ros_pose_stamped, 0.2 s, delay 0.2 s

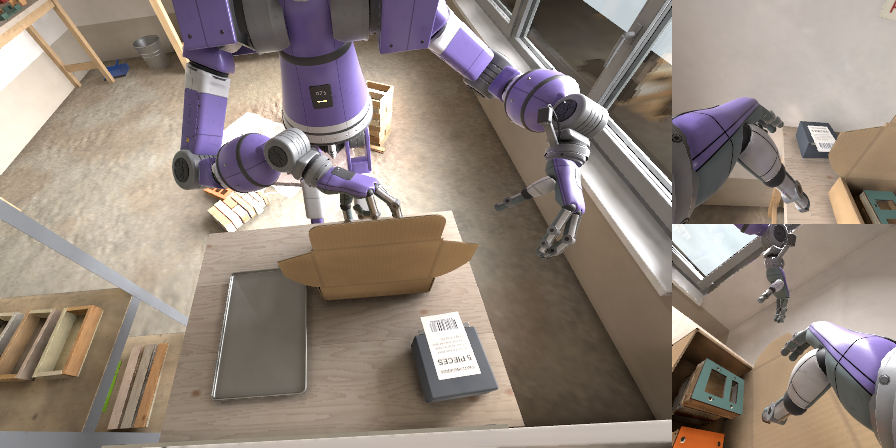R 398 89 194, 50 27 -82, 20 89 41, 80, tips 15 -1 124, 24 94 125, 7 94 125, -10 40 66. L 435 364 191, 24 -66 -71, -96 -26 -9, 96, tips 15 12 123, 21 -106 124, 4 -106 125, -13 -107 122. Base. Camera 743 50 690, -58 -6 -81, 4 99 -10
right_pose: {position: {x: 0.3977, y: 0.0888, z: 0.1938}, orientation: {x: 0.150, y: 0.943, z: 0.181, w: 0.234}}
right_gripper: {position: 0.0798}
right_thumb: {thumb_x: 0.0151, thumb_y: -0.0006, thumb_z: 0.1243}
right_index: {index_x: 0.0237, index_y: 0.0940, index_z: 0.1254}
right_middle: {middle_x: 0.0066, middle_y: 0.0943, middle_z: 0.1252}
right_ring: {ring_x: -0.0101, ring_y: 0.0403, ring_z: 0.0661}
left_pose: {position: {x: 0.4352, y: 0.3635, z: 0.1909}, orientation: {x: 0.724, y: -0.576, z: 0.325, w: 0.198}}
left_gripper: {position: 0.0960}
left_thumb: {thumb_x: 0.0150, thumb_y: 0.0120, thumb_z: 0.1231}
left_index: {index_x: 0.0211, index_y: -0.1057, index_z: 0.1242}
left_middle: {middle_x: 0.0040, middle_y: -0.1062, middle_z: 0.1253}
left_ring: {ring_x: -0.0125, ring_y: -0.1068, ring_z: 0.1216}
base: {forward: 0.0000, left: 0.0000, turn_left: 0.000}

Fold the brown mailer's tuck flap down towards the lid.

right_pose: {position: {x: 0.3983, y: 0.0667, z: 0.2369}, orientation: {x: 0.235, y: 0.917, z: 0.282, w: 0.156}}
right_gripper: {position: 0.0801}
right_thumb: {thumb_x: 0.0151, thumb_y: -0.0007, thumb_z: 0.1243}
right_index: {index_x: 0.0236, index_y: 0.0947, index_z: 0.1254}
right_middle: {middle_x: 0.0065, middle_y: 0.0950, middle_z: 0.1251}
right_ring: {ring_x: -0.0101, ring_y: 0.0404, ring_z: 0.0659}
base: {forward: -0.0001, left: 0.0000, turn_left: 0.000}
